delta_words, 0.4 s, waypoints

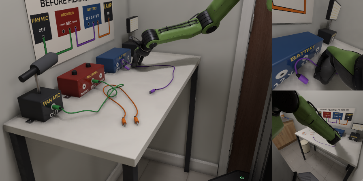R -28 421 1232, -39 92 1, 2 0 100, 0, tips 18 36 107, 19 53 109, 7 44 74, -10 40 66. Base. Camera 419, -1 41 91, 100 2 0

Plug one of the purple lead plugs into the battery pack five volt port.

R up 1 tipaway 0 open 1t500502500i501497498m500500500r500500500 B500500500
